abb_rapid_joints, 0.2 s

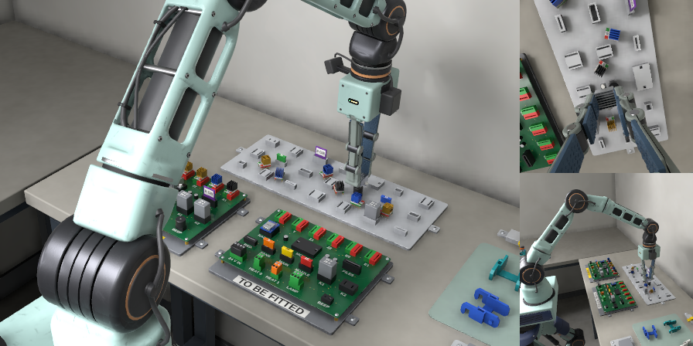R joints -12 38 -14 83 10 60 82, 595 19 65, 1 0 -100, 100 5 0, 25. Torso joints 313. Base. Camera -336 -493 749, 66 51 -55, 63 -78 3
MoveAbsJ [-11.5,37.6,-14.4,83.0,9.9,60.4,82.0], vmax, fine, tool0;
g_MoveTo 24.5;
Set_torso [313.0];
Set_base [0.0,0.0,0.0];

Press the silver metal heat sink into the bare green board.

MoveAbsJ [-12.4,31.9,-15.0,92.7,9.1,56.9,81.5], vmax, fine, tool0;
g_MoveTo 15.9;
Set_base [0.1,-0.2,0.0];
